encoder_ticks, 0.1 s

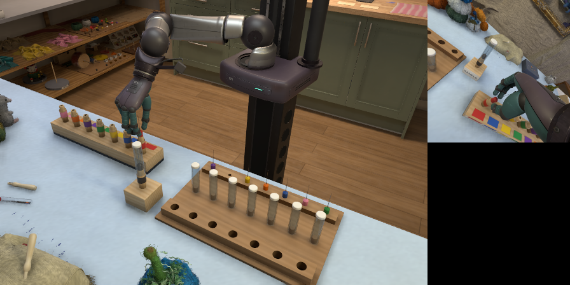R joints 63 91 101 109 -110 71 38, 568 -33 128, 0 0 -100, 99 16 0, 17, tips 15 29 124, 24 61 126, 6 61 126, -10 42 57, -22 41 51. Torso joints 761. Base. Camera 1062 639 666, -63 -52 -58, -64 77 1
2767,3084,3198,3290,796,2856,2484,17,15,29,124,24,61,126,6,61,126,-10,42,57,-22,41,51,761,0,0,2048

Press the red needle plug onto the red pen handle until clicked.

2767,3082,3201,3290,801,2858,2483,17,15,30,124,24,63,125,6,63,126,-10,40,62,-21,39,56,761,0,0,2048
